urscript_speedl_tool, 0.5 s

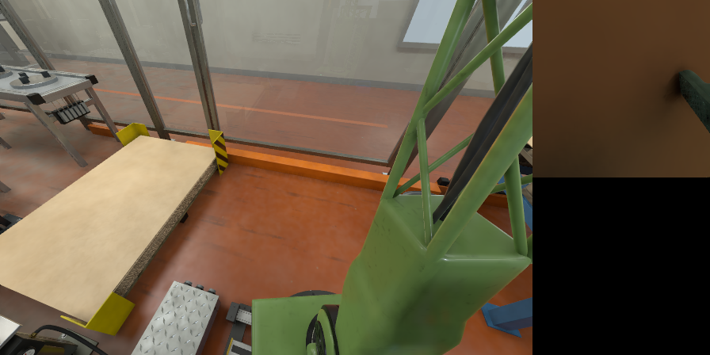R 117 -460 566, -33 -90 -29, -67 44 -60, 104. Base. Head -3 44. Camera 1089, 0 69 72, 100 0 0

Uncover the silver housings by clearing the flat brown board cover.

speedl(in_tool([0.001, 0.000, 0.000, 0.00, 0.00, 0.00]), a=5)
rq_move(0)
set_base([0.002, 0.009, 0.095])
set_head([0.00, 0.00])
